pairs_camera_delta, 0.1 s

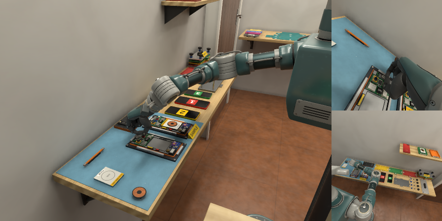R -100 91 883, 0 87 48, -90 -21 39, 0, tips 17 40 105, 20 52 107, 6 46 59, -10 44 54, -23 44 49. Base. Camera 1325, 0 -88 -48

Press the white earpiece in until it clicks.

position x=+1 y=+3 z=+0 rotation rx=+0.0 ry=+8.8 rz=+4.7 thumb thumb_x=+1 thumb_y=+0 thumb_z=-1 index index_x=+1 index_y=+1 index_z=+0 middle middle_x=+0 middle_y=-2 middle_z=+6 ring ring_x=+0 ring_y=-1 ring_z=+4 little little_x=+1 little_y=-2 little_z=+4 | base forward=+0 left=+0 turn_left=+0.0
